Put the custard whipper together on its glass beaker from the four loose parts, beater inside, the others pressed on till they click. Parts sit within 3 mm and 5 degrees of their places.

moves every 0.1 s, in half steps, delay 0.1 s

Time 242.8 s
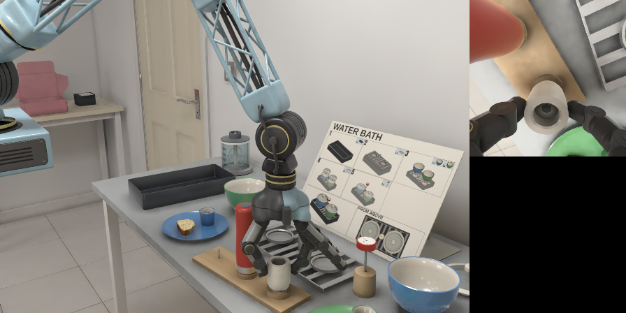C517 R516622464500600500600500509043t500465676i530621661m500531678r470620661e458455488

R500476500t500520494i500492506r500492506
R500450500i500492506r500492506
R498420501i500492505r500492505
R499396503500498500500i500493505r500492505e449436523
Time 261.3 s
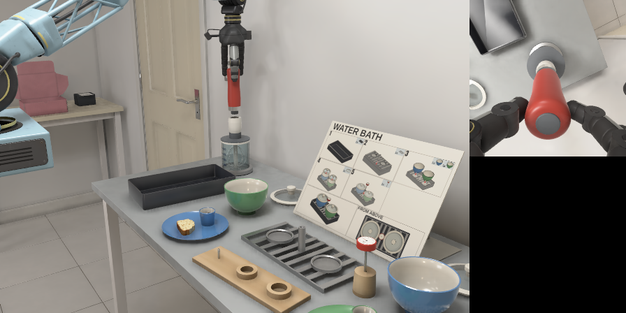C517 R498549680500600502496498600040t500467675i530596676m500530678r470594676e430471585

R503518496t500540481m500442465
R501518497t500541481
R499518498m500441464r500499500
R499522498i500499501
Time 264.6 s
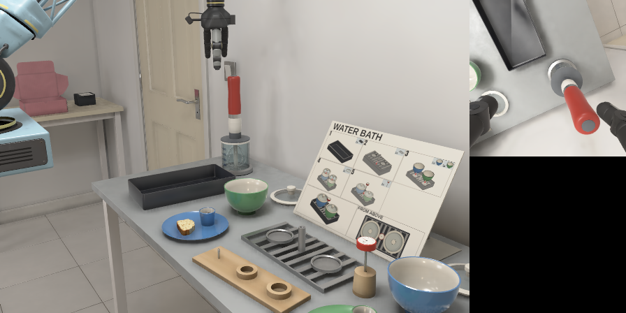C517 R482535659499600502496498600119t500428676i530621660m500570678r470624657e424442561

hold
Ri500503497
hold
hold
Ri500503497
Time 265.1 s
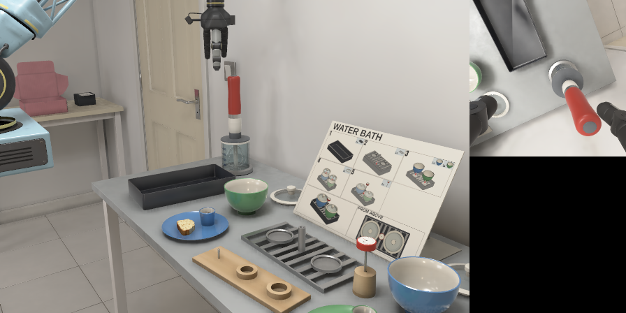C517 R483535659498600502497498600120t500427676i530619662m500570678r470625657e425442562

R501500502
Ri500503497
Ri500503497
Ri500503497
R501500497
Ri500505496
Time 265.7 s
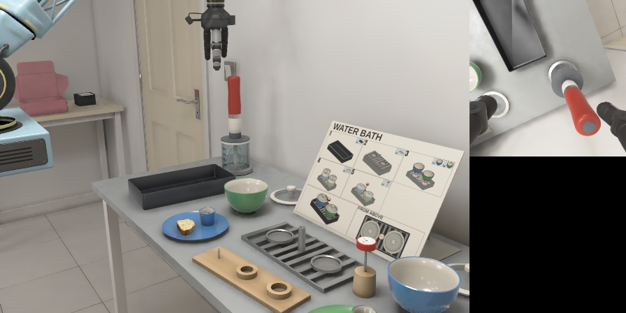C517 R483535660498600502497498600120t500427676i530616665m500570678r470625657e425442562

Ri500506495
R500500500
Ri500505496
Ri500505496
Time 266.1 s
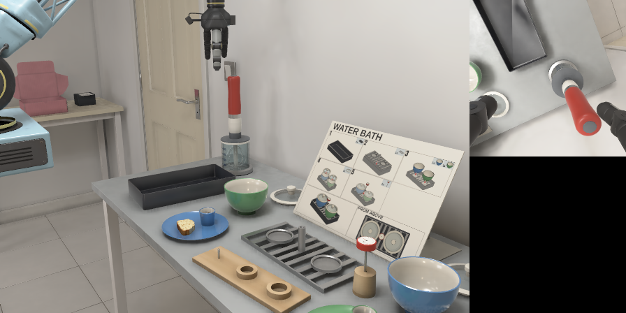C517 R483535660498600502497498600120t500427676i530619662m500570678r470625657e425442562

Ri500505496
Ri500503497
hold
Ri500502498
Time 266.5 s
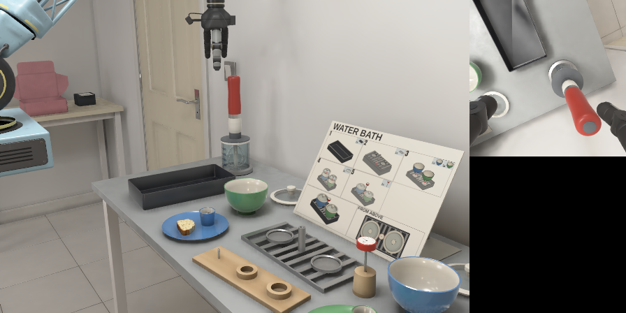C517 R483535660498600502497498600120t500427676i530623658m500570678r470625657e425442562

hold
hold
hold
hold
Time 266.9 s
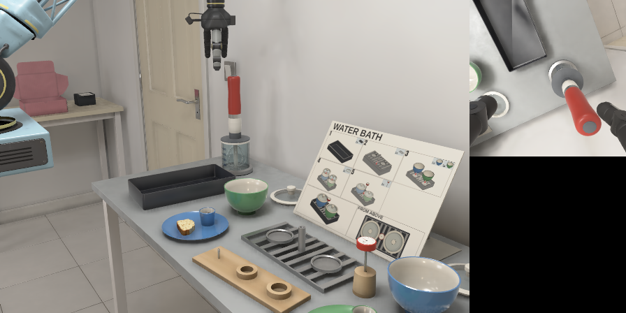C517 R483535660498600502497498600120t500427676i530625657m500570678r470625657e425442562

done
